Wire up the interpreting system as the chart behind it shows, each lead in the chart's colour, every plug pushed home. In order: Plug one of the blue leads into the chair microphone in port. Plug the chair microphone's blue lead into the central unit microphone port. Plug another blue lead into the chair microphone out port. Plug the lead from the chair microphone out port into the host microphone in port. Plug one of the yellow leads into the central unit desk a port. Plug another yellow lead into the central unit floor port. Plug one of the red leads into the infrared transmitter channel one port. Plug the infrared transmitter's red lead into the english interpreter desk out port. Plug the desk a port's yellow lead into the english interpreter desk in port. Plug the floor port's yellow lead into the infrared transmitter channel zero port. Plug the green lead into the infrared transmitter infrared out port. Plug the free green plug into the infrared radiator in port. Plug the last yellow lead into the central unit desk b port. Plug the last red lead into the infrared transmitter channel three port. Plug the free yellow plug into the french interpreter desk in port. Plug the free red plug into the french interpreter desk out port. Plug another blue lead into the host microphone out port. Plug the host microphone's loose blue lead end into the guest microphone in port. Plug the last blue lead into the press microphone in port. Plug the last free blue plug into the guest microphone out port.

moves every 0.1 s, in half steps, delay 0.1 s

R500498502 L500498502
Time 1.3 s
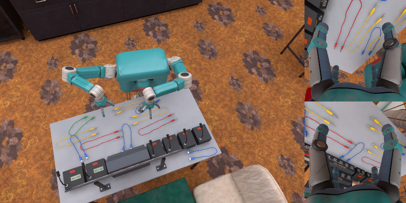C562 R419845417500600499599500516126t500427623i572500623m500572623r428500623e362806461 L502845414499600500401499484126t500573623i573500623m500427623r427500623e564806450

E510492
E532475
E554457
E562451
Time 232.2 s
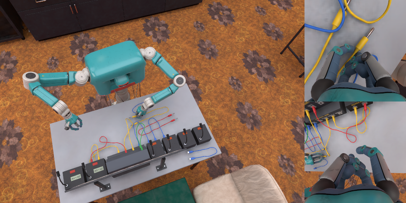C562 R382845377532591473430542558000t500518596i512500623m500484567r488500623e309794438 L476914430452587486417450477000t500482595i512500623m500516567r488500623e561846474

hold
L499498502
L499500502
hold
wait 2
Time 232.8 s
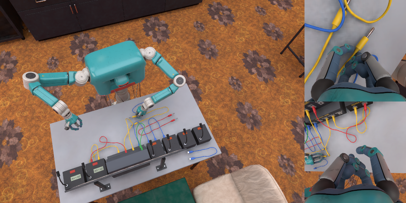C562 R382845377532591473430542558000t500518596i512500623m500484567r488500623e309794438 L476915430452586486417450477000t500482595i511500623m500516567r488500623e561847475

L500500500
L500502500
hold
hold
Li486500492r514500492
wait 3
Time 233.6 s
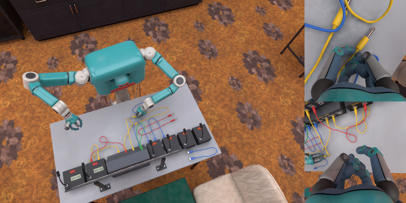C562 R382845377532591473430542558000t500518596i512500623m500484567r488500623e309794438 L476915430452586486417450477000t500482595i507500621m500516567r493500621e560847475

hold
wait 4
L507474503
L515444505
L523414502e526438510
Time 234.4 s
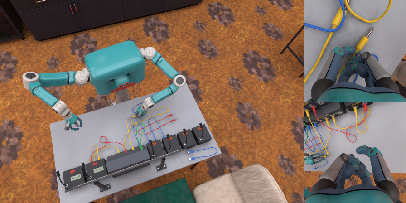C562 R382845377532591473430542558000t500518596i512500623m500484567r488500623e309794438 L477913430452586486417450477000t500482595i507500621m500516567r493500621e561846475

L528396502499496502500e530426516
L530376501499488506500
L530364501498480508500
L531358499496472509500
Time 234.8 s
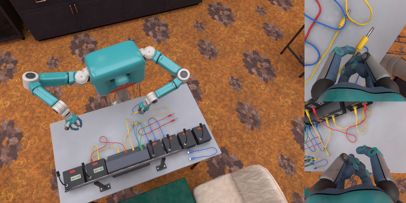C562 R382845377532591473430542558000t500518596i512500623m500484567r488500623e309794438 L482892430451585484419448474000t500482595i507500621m500516567r493500621e568831479

L529358498495468511500
L529360498494466513500e523426555
L529360498494464513500e517424557
L529358498492464512500e512426559
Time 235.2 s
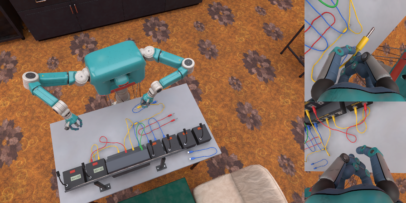C562 R382845377532591473430542558000t500518596i512500623m500484567r488500623e309793438 L489861430450581469431441459000t500482595i507500621m500516567r493500621e574815490

L529358500492464512500e505432555
L529360500490464511500e499436553
L529360498489464510500
L528358498489464510500
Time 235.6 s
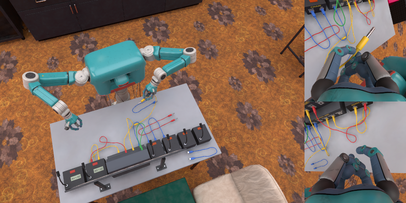C562 R382845377532591473430542558000t500518596i512500623m500484567r488500623e309793438 L496831429454574451449433446000t500482595i507500621m500516567r493500621e575799503

L528358498489464508500
L525358499488466507500
L519358498486466507500e476444513
L511356496484466506500
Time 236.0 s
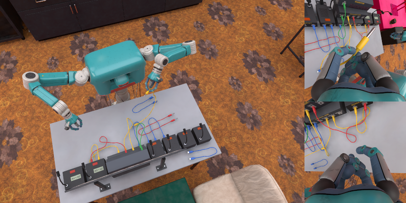C562 R382845377532591473430542558000t500518595i512500623m500484567r488500623e309793438 L502800429464566434469425442000t500482595i507500621m500516567r493500621e573788509

L503358493482468505500
L493364488482478505500
L483376483484488506500
L476398480482498505500
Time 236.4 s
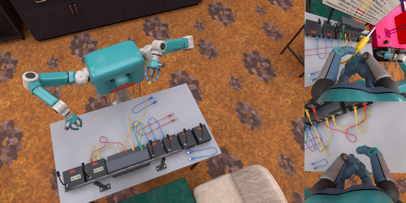C562 R382845377532591473430542558000t500518596i512500623m500484567r488500623e309793438 L503770427477556420485417446000t500482595i507500621m500516567r493500621e566776507

L471424477482504505500e474474479
L472456476482508505500
L470484475482508505500
L470500475482508505500
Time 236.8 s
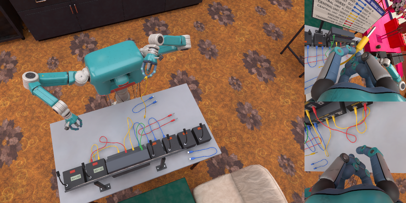C562 R382845377532591473430542558000t500518595i512500623m500484567r488500623e309793438 L497753422474545414488411457000t500482595i507500621m500516567r493500621e560770502

L469502477482508505500
L469500477482508505500
L469500477484508506500
L470500475484508506500
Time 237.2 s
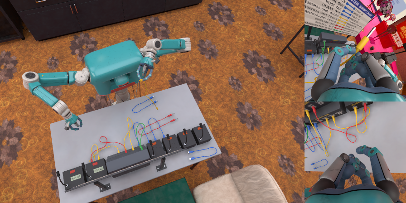C562 R382845377532591473430542558000t500518596i512500623m500484567r488500623e309793438 L491753416468532411489405470000t500482595i507500621m500516567r493500621e560772498

L469500477484508506500
L469500477483508508500
L471498477483508508500
L474498479486506507500
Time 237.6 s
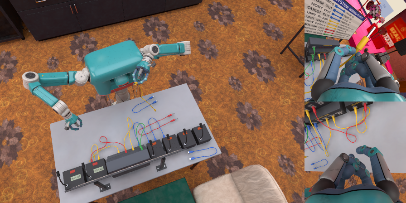C562 R382845377532591473430542558000t500518596i512500623m500484567r488500623e309793438 L484753410461520410493402482000t500482595i507500621m500516567r493500621e560775493

L477498483489506506500
L484498488492504503500
L490498493495502502500
L495498497
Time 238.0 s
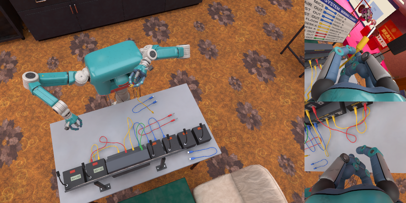C562 R382845377532591473430542558000t500518595i512500623m500484567r488500623e309793438 L479753406457510410496401490000t500482595i507500621m500516567r493500621e559777489

L496498500497502501500
hold
L501496503500500500500
hold
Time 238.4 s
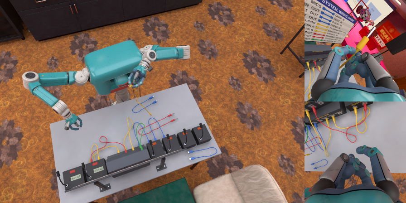C562 R382845377532591473430542558000t500518596i512500623m500484567r488500623e309793438 L478753406456508411497400492000t500482595i507500621m500516567r493500621e559778488

hold
hold
B500500498
B500500491
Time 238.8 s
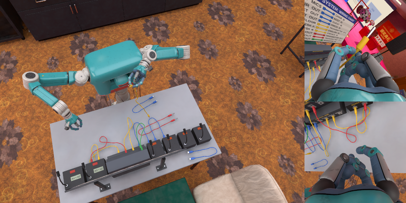C562 R382845377532591473430542558000t500518595i512500623m500484567r488500623e309793438 L479753406456509411497400492000t500482595i507500621m500516567r493500621e559778488

B500500479
R497498503 L497498503 B500500466
Le498494504 B500499455
R497498501 B500498447
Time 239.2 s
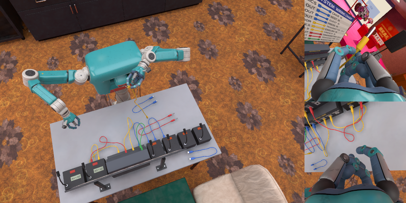C562 R376845380531591471433542561000t500518596i512500623m500484567r488500623e306793445 L474753404451509413496400492000t500482595i507500621m500516567r493500621e558778482

L499498497 B500496437
B500495430
R498498501 B501494426
B501492424
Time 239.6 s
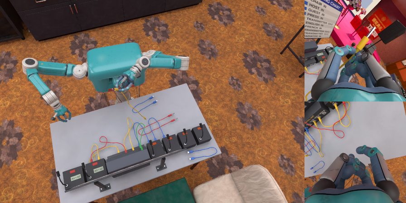C562 R356845393525591466445542572000t500518596i512500623m500484567r488500623e300793469 L457753399437509423495400493000t500482595i507500621m500516567r493500621e554777461

B500490423
B500488425
B501485428
L498498500 B501483432
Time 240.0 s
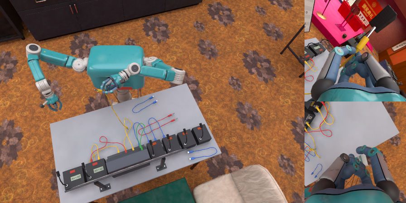C562 R336845414517591461462542582000t500518595i512500623m500484567r488500623e298793501 L436753397421509439493400494000t500482595i507500621m500516567r493500621e544777436

B502482439
B503480446
B503479457
B503477473
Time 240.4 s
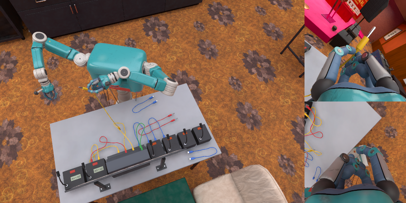C562 R322845435509591459479542588000t500518596i512500623m500484567r488500623e302793528 L417753400411509455493400496000t500482595i507500621m500516567r493500621e531777416

R501498498 L504498499 B503476482
B503476493
R502498499
hold
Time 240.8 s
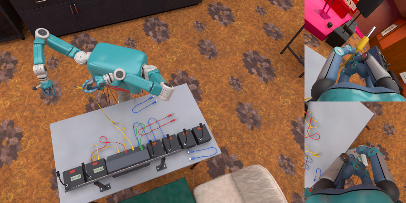C562 R319845441507591458484542589000t500518595i512500623m500484567r488500623e304793535 L411753400408509461492400496000t500482595i507500621m500516567r493500621e526777410

hold
hold
hold
B500500500
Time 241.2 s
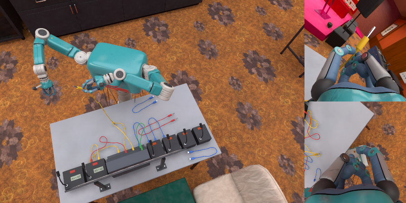C562 R319845441507591458484542589000t500518596i512500623m500484567r488500623e304793534 L412753400408509461492400496000t500482595i507500621m500516567r493500621e526777410

hold
hold
hold
L493498496500498500500
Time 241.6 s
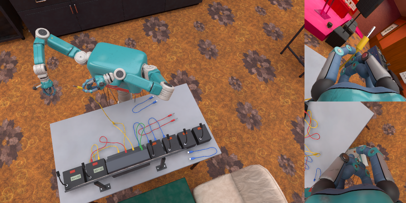C562 R319845441507591458484542589000t500518596i512500623m500484567r488500623e304793535 L412753400408509461492400496000t500482595i507500621m500516567r493500621e526777411

L485498492500496500500
L476498488500494500500
L469498484500492500500
L459496480500490500500
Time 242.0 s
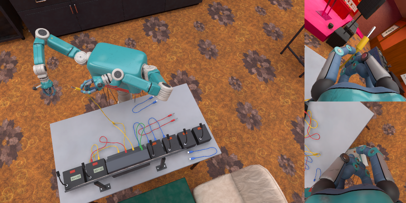C562 R319845441507591458484542589000t500518595i512500623m500484567r488500623e304793535 L409753398410509458492400496000t500482595i507500621m500516567r493500621e523776410

L452496476500488500500
L449496474498486501500
L449496474498486501500
L451498472500486500500
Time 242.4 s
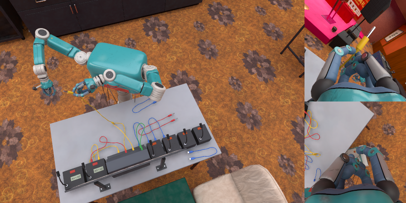C562 R319845441507591458484542589000t500518596i512500623m500484567r488500623e304793534 L399753392413509451493400495000t500482595i507500621m500516567r493500621e512775409

L451496474500486500500
L451498474500486500500e442490510
L449496474498488501500e443492511
L449496474498488501500e439496513
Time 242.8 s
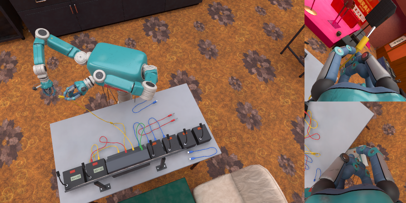C562 R319845441507591458484542589000t500518595i512500623m500484567r488500623e304793534 L388753386419509442493400494000t500482595i507500621m500516567r493500621e499773410

L451498474500486500500
L451496474500486500500
L451496474500486500500
L457496479498488501500
